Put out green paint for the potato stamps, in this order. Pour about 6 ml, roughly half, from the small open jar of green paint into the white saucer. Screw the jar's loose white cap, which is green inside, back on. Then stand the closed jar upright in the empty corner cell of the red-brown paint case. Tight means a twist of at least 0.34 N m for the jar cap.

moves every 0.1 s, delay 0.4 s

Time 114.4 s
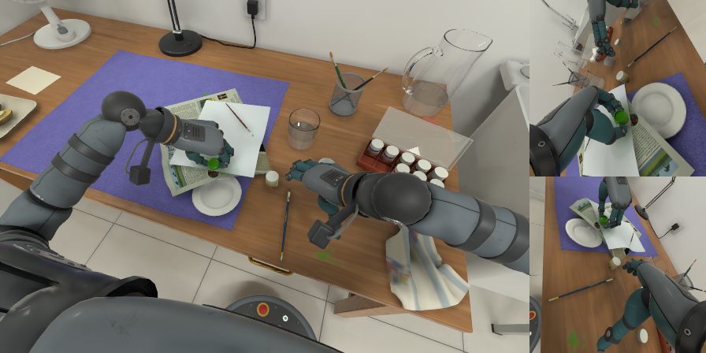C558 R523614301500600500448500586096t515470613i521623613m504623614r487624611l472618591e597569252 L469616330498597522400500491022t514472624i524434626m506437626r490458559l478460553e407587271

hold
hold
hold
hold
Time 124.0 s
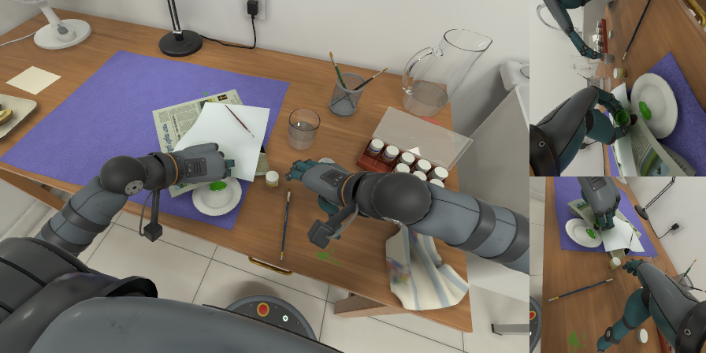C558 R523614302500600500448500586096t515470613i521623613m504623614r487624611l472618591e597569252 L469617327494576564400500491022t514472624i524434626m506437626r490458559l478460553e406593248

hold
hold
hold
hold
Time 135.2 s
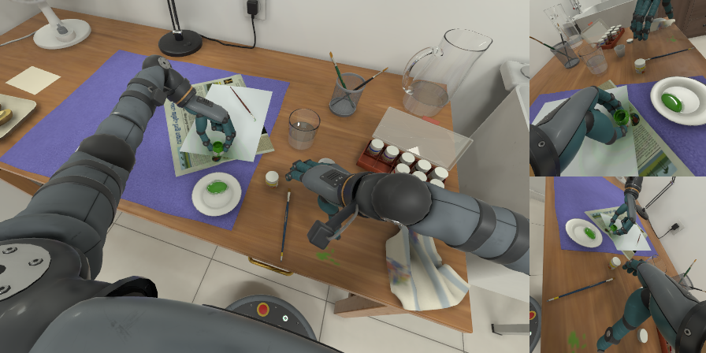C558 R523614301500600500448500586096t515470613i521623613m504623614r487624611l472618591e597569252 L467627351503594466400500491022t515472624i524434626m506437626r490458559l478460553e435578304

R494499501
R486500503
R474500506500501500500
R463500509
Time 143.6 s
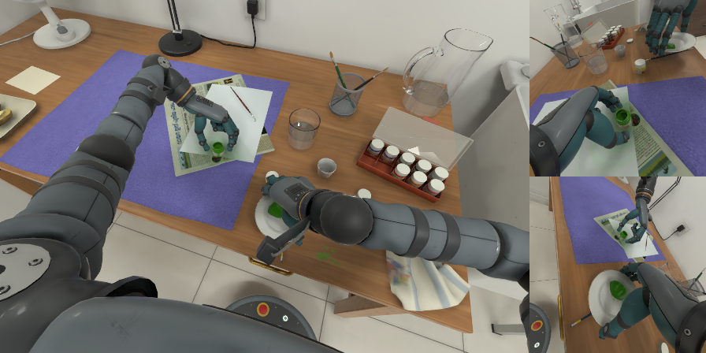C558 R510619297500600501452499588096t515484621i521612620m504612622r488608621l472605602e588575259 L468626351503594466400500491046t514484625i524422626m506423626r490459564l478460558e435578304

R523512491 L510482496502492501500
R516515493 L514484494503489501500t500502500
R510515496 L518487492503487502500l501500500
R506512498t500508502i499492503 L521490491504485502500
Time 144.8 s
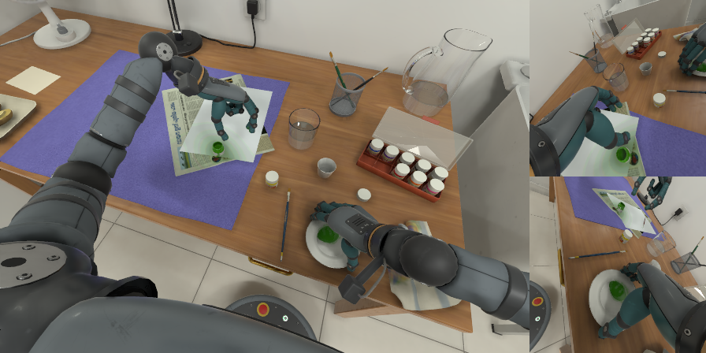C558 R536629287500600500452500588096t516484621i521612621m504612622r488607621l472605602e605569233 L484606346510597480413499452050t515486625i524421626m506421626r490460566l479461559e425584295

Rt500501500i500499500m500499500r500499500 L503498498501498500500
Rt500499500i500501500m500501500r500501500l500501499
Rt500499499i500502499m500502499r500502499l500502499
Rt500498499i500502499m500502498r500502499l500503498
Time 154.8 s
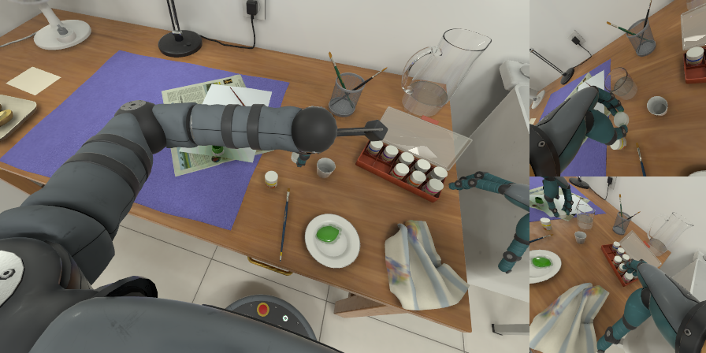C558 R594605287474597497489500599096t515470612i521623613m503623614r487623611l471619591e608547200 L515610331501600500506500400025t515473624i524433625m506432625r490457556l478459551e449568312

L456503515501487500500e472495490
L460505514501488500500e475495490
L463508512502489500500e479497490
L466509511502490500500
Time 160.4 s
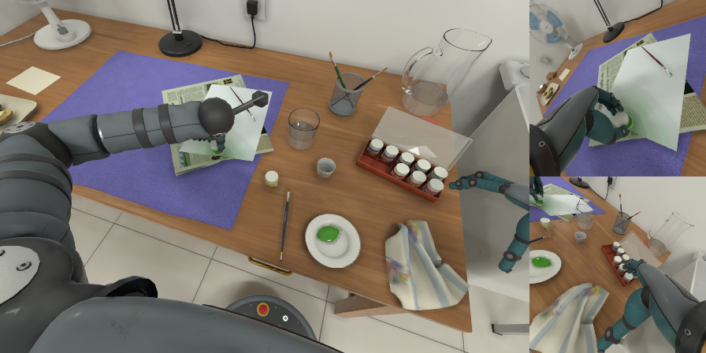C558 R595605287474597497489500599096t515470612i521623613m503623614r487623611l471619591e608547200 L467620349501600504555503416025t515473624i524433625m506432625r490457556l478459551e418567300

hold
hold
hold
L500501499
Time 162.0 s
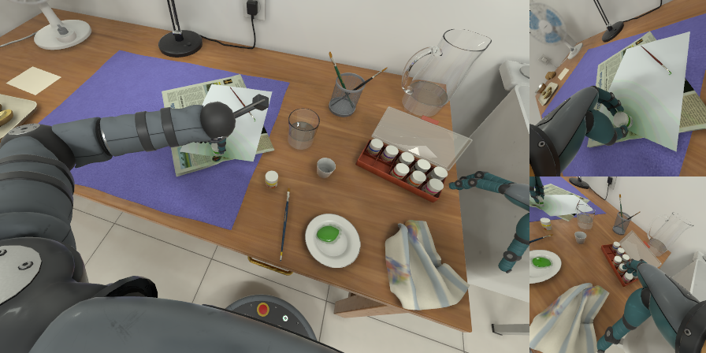C558 R595605288474597497489500599096t515470612i521623613m503623614r487623611l471619591e608547200 L468622349501600505555504416025t515473624i524433625m506433624r490457556l478459551e418569300

hold
hold
hold
hold
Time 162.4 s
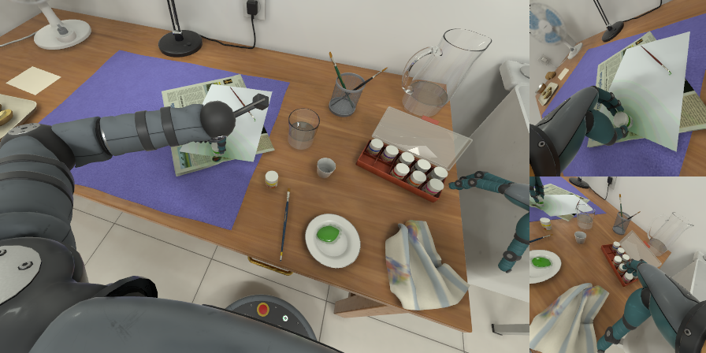C558 R595605288474597497489500599096t515470612i521623613m503623614r487623611l471619591e608547200 L468622349501600505555503416025t515473624i524433625m506433624r490457556l478459551e418568300

hold
hold
hold
hold
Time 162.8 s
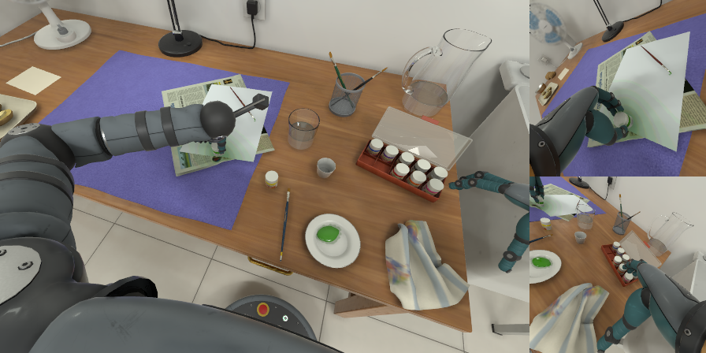C558 R595605288474597497489500599096t515470612i521623613m503623614r487623611l471619591e608547200 L468622349501600505555503416025t515473624i524433625m506433624r490457556l478459551e418568300

L499502499498506500500
L499502499497514500500
L499503499497518500500
L499503499497519500500
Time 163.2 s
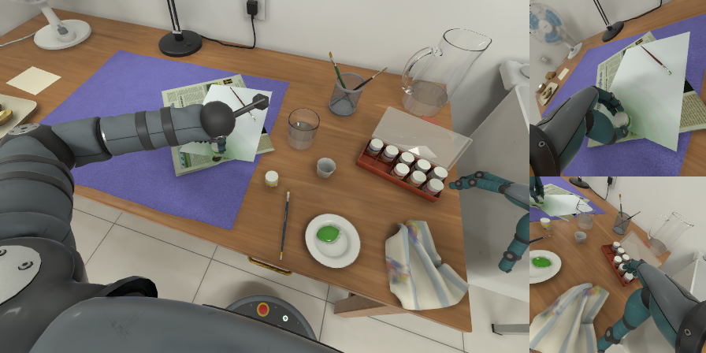C558 R595605288474597497489500599096t515470612i521623613m503623614r487623611l471619591e608547200 L468622349501600505555503416025t515473624i524433625m506433624r490457556l478459551e418568300

L499503499498528500500
L499503499499539500500
L499503498499544500500
L499503497500545500500
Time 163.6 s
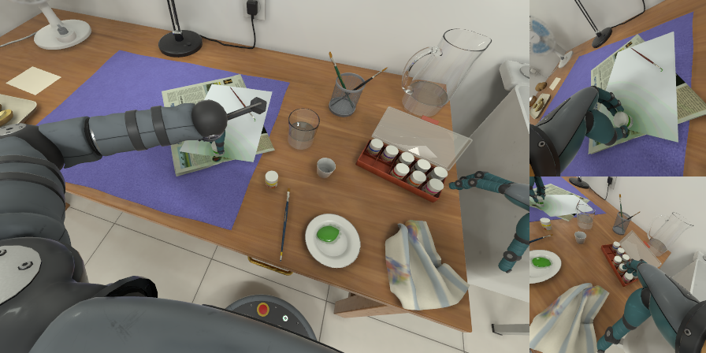C558 R595605288474597497489500599096t515470612i521623613m503623614r487623611l471619591e608547200 L468622349501600501540501408025t516473624i524433625m506433624r490457556l478459551e415567299

L498503497500546499500
L498503498499545498500
L499502499498539496500
L500502499496537496500
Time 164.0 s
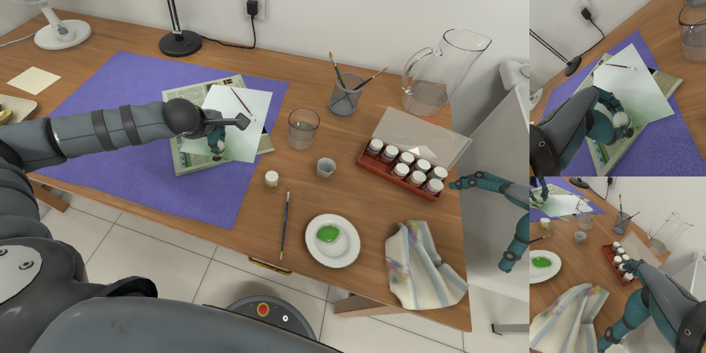C558 R595605288474597497489500599096t515470612i521623613m503623614r487623611l471619591e608547200 L468622349500600499488499401025t516473624i524433625m506433624r490457556l478459551e406562292

L499503499498543499500
L498503499504552501500
L498503499506554500500t499489498m499503500
L499503499503550499500
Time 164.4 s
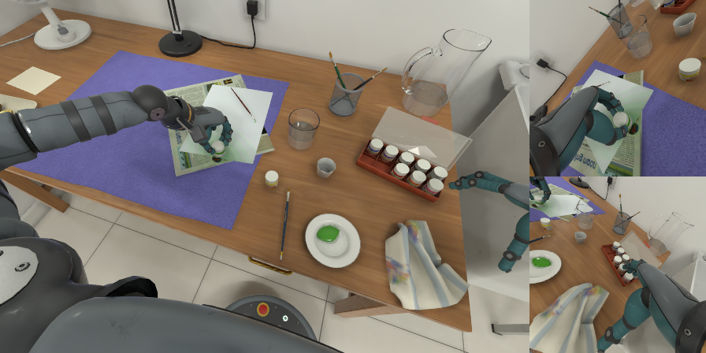C558 R595605288474597497489500599096t515470612i521623613m503623614r487623611l471619591e608548200 L468622349502600497430499428025t516473624i524433625m506433624r490457556l478459551e403558289

L499503499500547499500
L499503498500546500500
L500502498500546500500
L500502498500546500500
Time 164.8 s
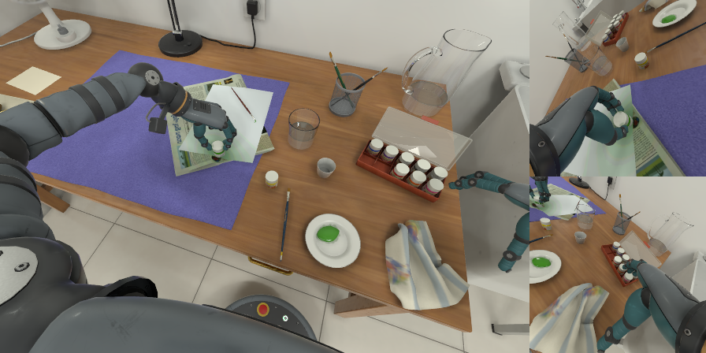C558 R595605288474597497489500599096t515470612i521623613m503623614r487623611l471619591e608547200 L468623349500600499400500492025t516473624i524433625m506433624r490457556l478459551e410562296

L499501498500543500500
L499501498500527501500
L499501498500510501500
L499501498
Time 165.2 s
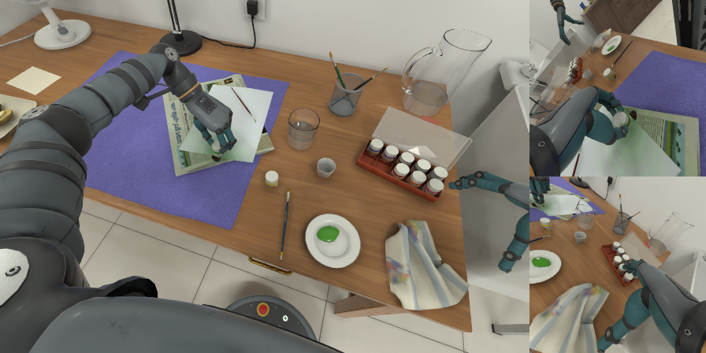C558 R595605288474597497489500599096t515470612i521623613m503623614r487623611l471619591e608547200 L468623349501600500419501558025t515473624i524433625m505433625r490457556l478459551e427565307

hold
hold
hold
hold
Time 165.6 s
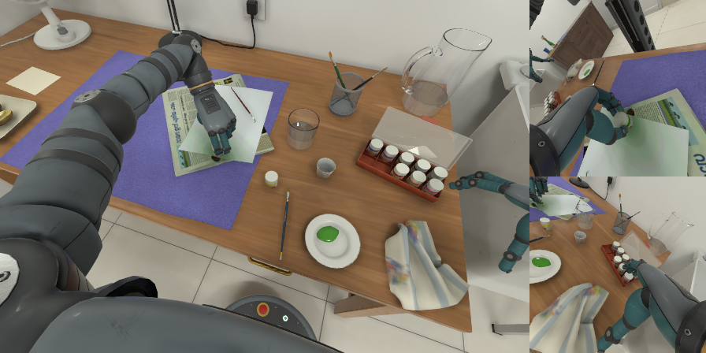C558 R595605287474597497489500599096t515470612i521623613m503623614r487623611l471619591e608547200 L468622349501600500449500586025t515473624i524433625m505433625r490457556l478459551e440563312

hold
hold
hold
hold
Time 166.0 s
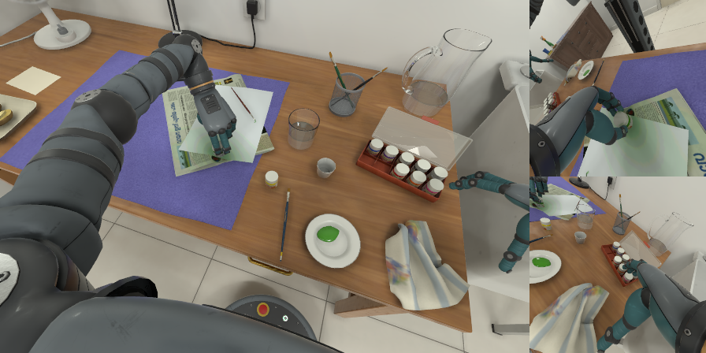C558 R595605287474597497489500599096t515470612i521623613m503623614r487623611l471619591e608547200 L468622349500600500449500586025t515473624i524433625m505433625r490457556l478459551e440563312

L499500499
hold
hold
hold
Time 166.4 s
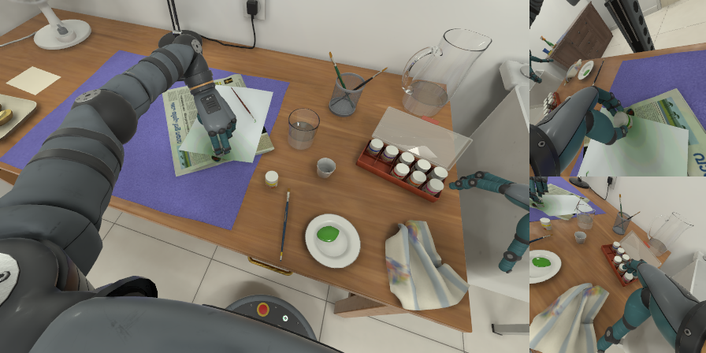C558 R595605287474597497489500599096t515470612i521623613m503623614r487623611l471619591e608547200 L468622349500600500449500586025t515473624i524433625m505433625r490457556l478459551e440563312

hold
Lt499494499i500503500m500502500
Lt500499500i500501500m500501500
Lt500501500i500499500m500499500
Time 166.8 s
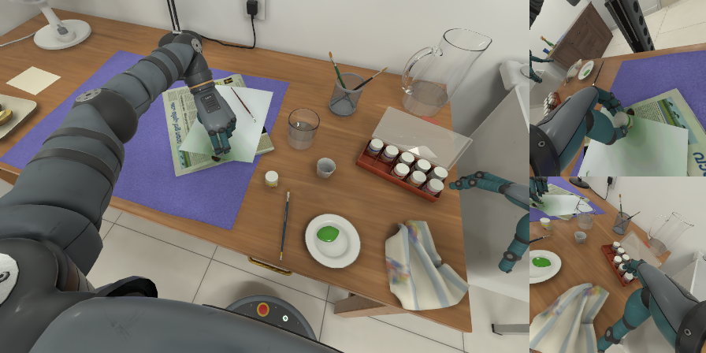C558 R595605287474597497489500599096t515470612i521623613m503623614r487623611l471619591e608547200 L468622349500600500449500586025t515473624i524433625m505433625r490457556l478459551e441563312

Lt500501500i500499500m500498500
Lt500502500i500498500m500497500
Lt500503500i500497500m500497500
Lt500507500i500494500m500495500r500501502l500501502
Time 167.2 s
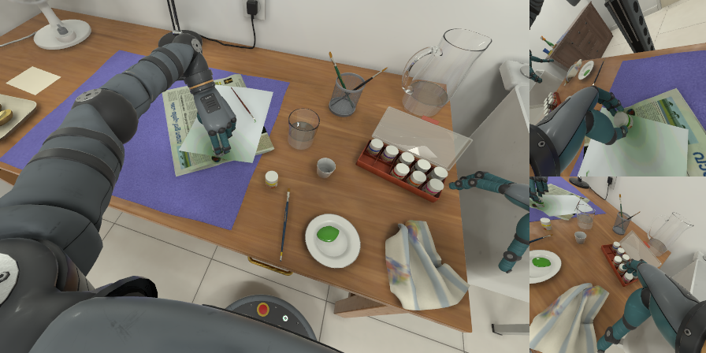C558 R595605287474597497489500599096t515470612i521623613m503623614r487623611l471619591e608547200 L468622349500600500449500586026t515474625i524432625m505432625r490457556l478459551e441563312

Lt500505500m501496500r500502506l500501503
Li500498500r500501505l501503504
L499499498r500501503l501501505
L499500498500490500500i499500500r500502504
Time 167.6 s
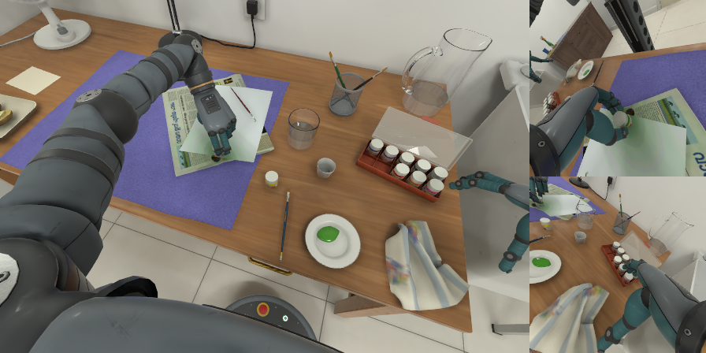C558 R595605287474597497489500599096t515470612i521623613m503623614r487623611l471619591e608547199 L468623349500600500449500586032t515476625i524430625m505429625r490457556l478459551e441563312

L499501498500470500500l500499503
L499501498500455500500l500500502
L498500498500449500500r500500502
L499499499500448499500e452498472
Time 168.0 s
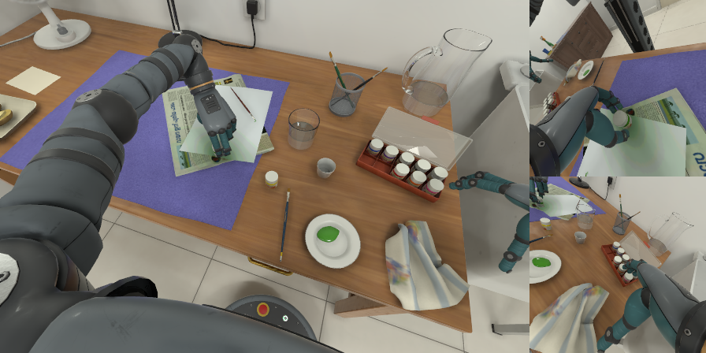C558 R595605287474597497489500599096t515470612i521623613m503623614r487623611l471619591e608547199 L468622349500600500449500586041t515481625i524426625m506425625r490459561l479461556e441563312

L500499499500449499500r500499501
L500500499500452499500
L500499499500457499500
L500500499500462500500
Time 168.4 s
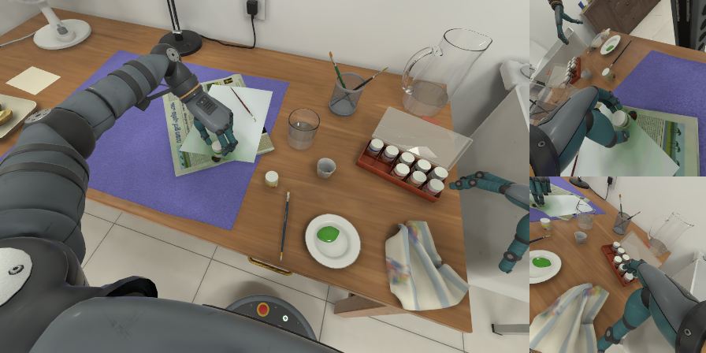C558 R595605287474597497489500599096t515470612i521623613m503623614r487623611l471619591e608547199 L467623348499600500410499543041t515481625i523426625m506425625r490461565l479461559e422566303

L500500499500465500500
L500499499500466500500
L500500499500468500500
L500500499500468500500
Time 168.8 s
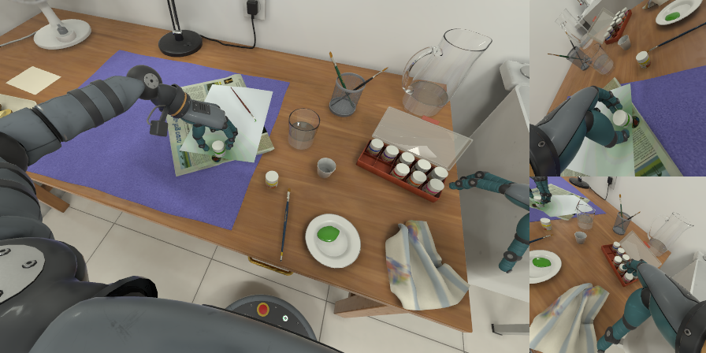C558 R595604287474597497489500599096t515470612i521623613m503623614r487623611l471619591e608547200 L468623349500600499404500472041t515481625i523426625m506425625r491460566l479461559e407562292

L500500499500466500500
L500499500500464500500
L500499500500460500500
L500500500501454500500
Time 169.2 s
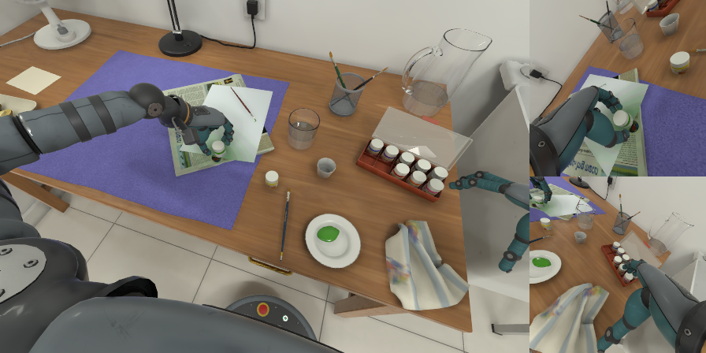C558 R595605287474597497489500599096t515470612i521623613m503623614r487623611l471619591e608547200 L468623349500600499430499428041t515481625i523426625m506425625r491460566l479461559e403560288

L500500500501450500500
L500499500500449500500
L499499499499461501500
L499500499500481501500
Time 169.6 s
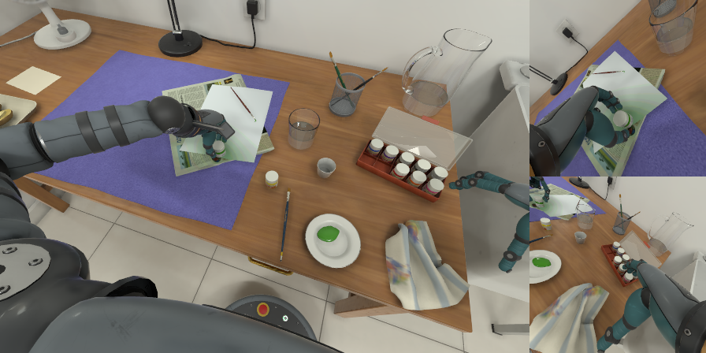C558 R595605288474597497489500599096t515470612i521623613m503623614r487623611l471619591e608547200 L468623349500600499478499402041t515481625i523426625m506425625r491460566l479461559e405563290

hold
hold
Lt500494500i500505500m500505500
hold
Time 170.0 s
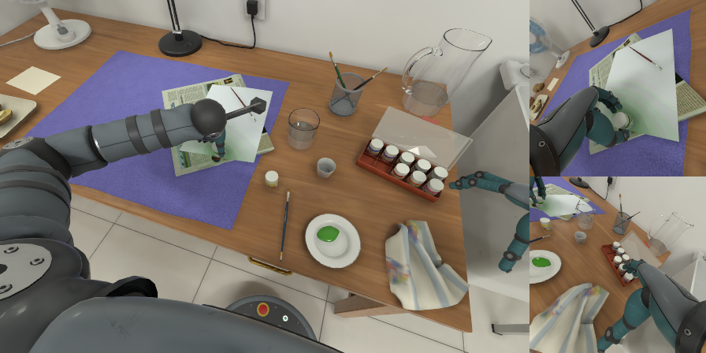C558 R595605288474597497489500599096t515470612i521623613m503623614r487623611l471619591e608547200 L468623349501600500546499411041t515481625i523426625m506425625r491460566l479461559e417572298

Lt500494500i500505500m500505500
Lt500495500i500505500m500505500
Lt500495500i500505500m500505500
Lt500500499i501500500m500505500
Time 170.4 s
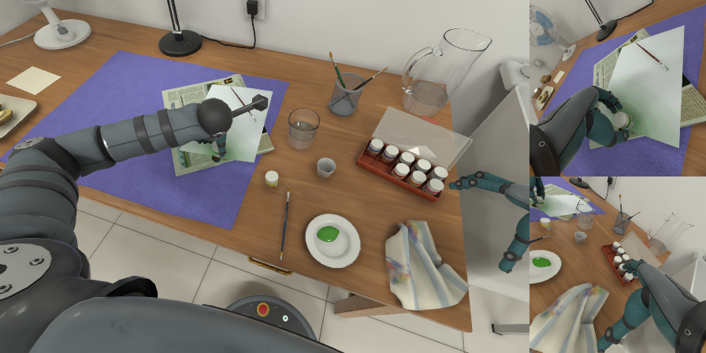C558 R595605287474597497489500599096t515470612i521623613m503623614r487623611l471619591e608547200 L468623349500600500550500413038t515480625i523427625m506427625r491460566l479461559e418573298

Lt500495498i500502499m500501499
Lt501487497i499505499m500503498r499500498l500500499
Lt501481495i499509498m500506497r500500497l501500497
Lm500508498r500500497
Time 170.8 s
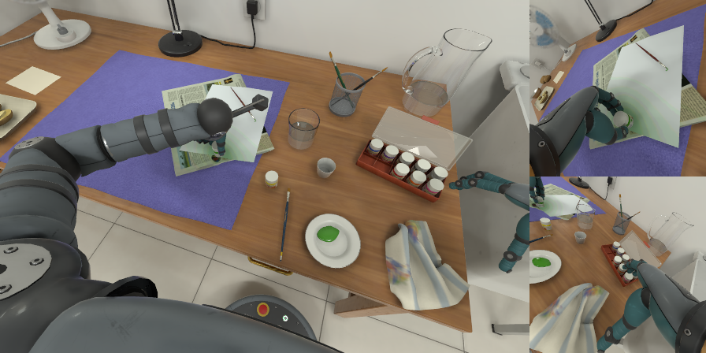C558 R595605287474597497489500599096t515470612i521623613m503623614r487623611l471619591e608547200 L468623349500600500550500413027t515475625i523432626m506433626r491460566l479461559e418573298

Li499510497m500508497r500500497l501499497
Lr500500497
Lt502483496r500500497l500500498
Lt502482495m499508497r500500497l500500498
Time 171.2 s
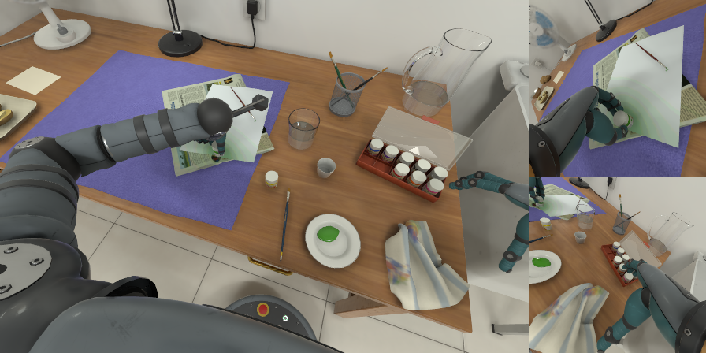C558 R595605287474597497489500599096t515470612i521623613m503623614r487623611l471619591e608547200 L468623349500600500550500413025t515473624i524432626m506433625r490460564l479461558e418573298

Ll500500498
Lt502481495r500499498l500499498
Ll500499498
hold
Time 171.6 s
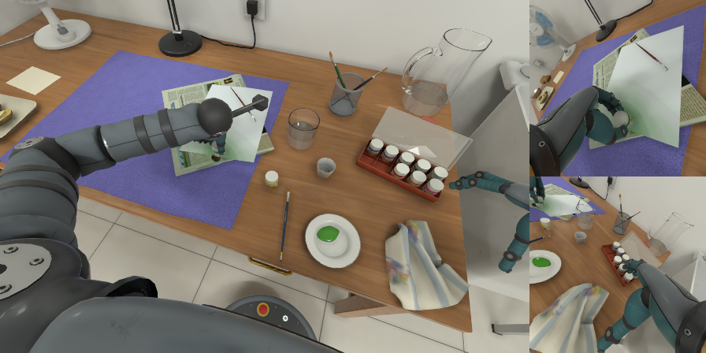C558 R595605287474597497489500599096t515470612i521623613m503623614r487623611l471619591e608547200 L468623349500600500550500413025t515473624i524433625m507434625r490460560l479460555e418573298

Li498510497m500508497r499499499l500499499
hold
hold
Lr500499499
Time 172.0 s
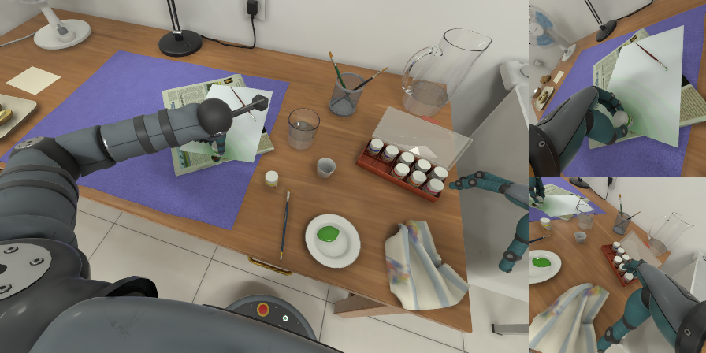C558 R595605287474597497489500599096t515470612i521623613m503623614r487623611l471619591e608547200 L468623349500600500550500413024t515473624i524433625m506434625r491459558l479459552e418573298

hold
hold
hold
hold
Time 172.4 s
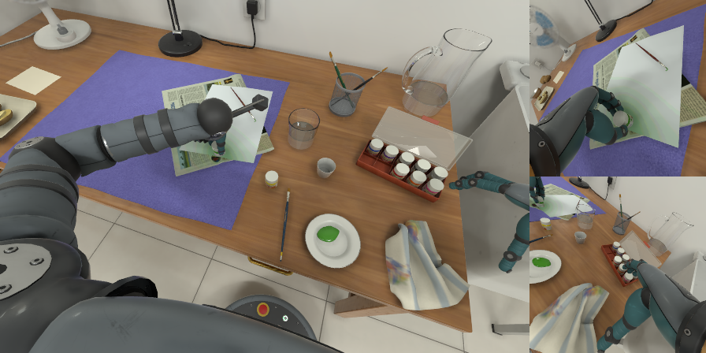C558 R595605287474597497489500599096t515470612i521623613m503623614r487623611l471619591e608547200 L468623349500600500550500413024t515473624i524433625m506434625r490458557l478458551e418573298

hold
hold
hold
hold
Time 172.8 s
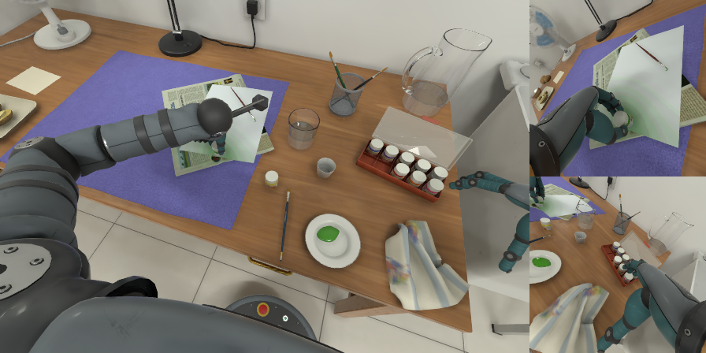C558 R595605287474597497489500599096t515470612i521623613m503623614r487623611l471619591e608547200 L468623349500600500550500413024t515473624i524433625m506434625r490458556l478458551e418573298

hold
hold
hold
hold
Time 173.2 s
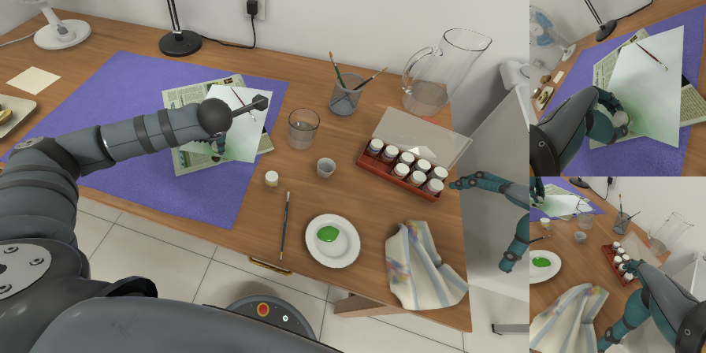C558 R595605287474597497489500599096t515470612i521623613m503623614r487623611l471619591e608547200 L468623349500600500550500413024t515473624i524433625m506434625r490458556l478458551e418573298

hold
hold
hold
hold
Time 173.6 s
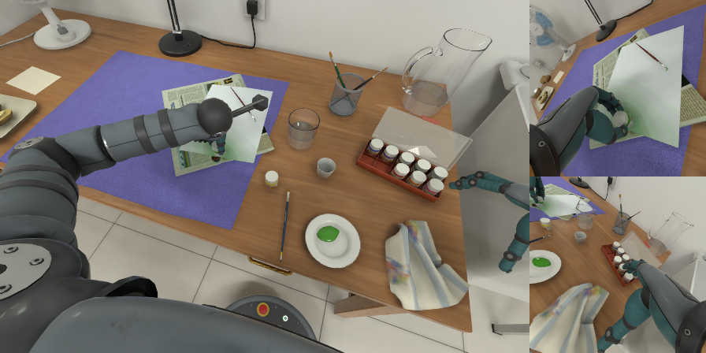C558 R595605287474597497489500599096t515470612i521623613m503623614r487623611l471619591e608547200 L468623349500600500550500413024t515473624i524433625m506434625r490458556l478458551e418573298

hold
hold
hold
hold
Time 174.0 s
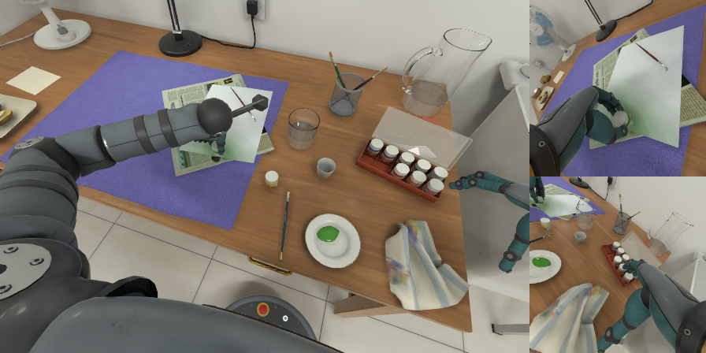C558 R595605287474597497489500599096t515470612i521623613m503623614r487623611l471619591e608547200 L468623349500600500550500413024t515473624i524433625m506434625r490458556l478458551e418573298

hold
hold
hold
hold
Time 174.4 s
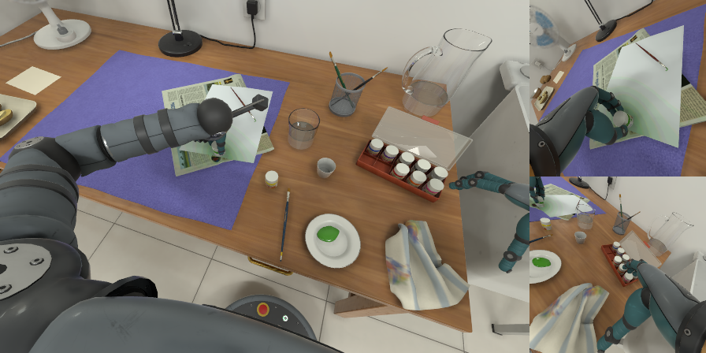C558 R595605287474597497489500599096t515470612i521623613m503623614r487623611l471619591e608547200 L468623349500600500550500413024t515473624i524433625m506434625r490458556l478458551e418573298

hold
L499502499
L499504499500501500500
L500506499500507500500
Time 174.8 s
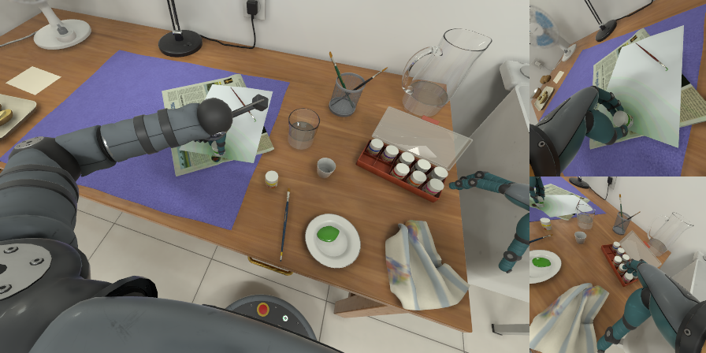C558 R595605287474597497489500599096t515470612i521623613m503623614r487623611l471619591e608547200 L468623349500600500550500413024t515473624i524433625m506434625r490458556l478458551e418573298

L499507499499515500500
L499507499499529500500
L499506499499541499500
L498505498499546499500t500481494r500499499
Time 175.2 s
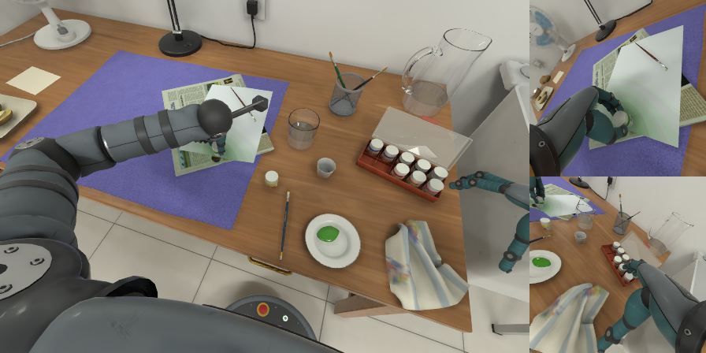C558 R595605287474597497489500599096t515470612i521623613m503623614r487623611l471619591e608547200 L468623349500600500549500413024t515473624i524433625m506434625r490458556l478458551e418573298

L498506497499548500500
L499506497500548500500
L499505497499546499500
L499505497497541496500
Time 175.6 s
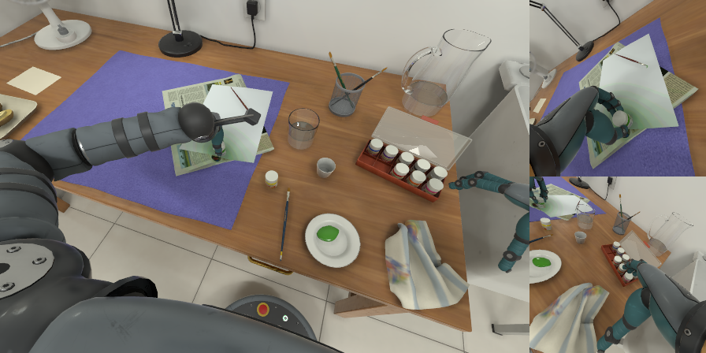C558 R595605288474597497489500599096t515470612i521623613m503623614r487623611l471619591e608548200 L468624350500600500510500401024t516473624i524433625m506435624r490458556l478458551e410569294

L500504497495538495500
L499504498497543498500
L498506499503553501500m501506499
L498506499506557500500
